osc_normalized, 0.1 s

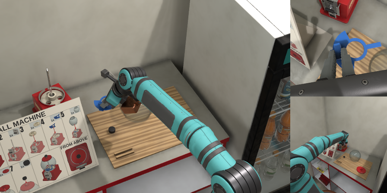R 557 193 209, 38 40 -83, 77 -63 6, 12. Base. Camera -682 507 1569, 65 -25 -72, -35 -94 2

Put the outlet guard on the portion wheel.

[0.098, 0.088, 0.095, 0.012, -0.010, 0.125, 1.00, 0.000, 0.000, 0.000]
